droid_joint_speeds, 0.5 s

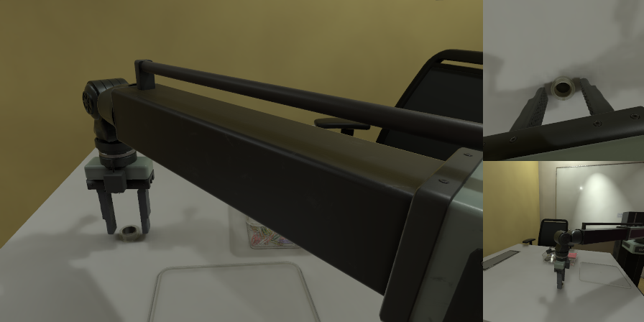R joints 51 368 0 -90 41, 612 -685 27, 0 1 -100, -100 3 0, 56. Torso joints 533. Camera 442 -151 404, -9 -91 -40, -100 9 3

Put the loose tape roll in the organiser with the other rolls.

[0.00, 0.000, 0.00, 0.00, 0.00, 0.67, 0.000]
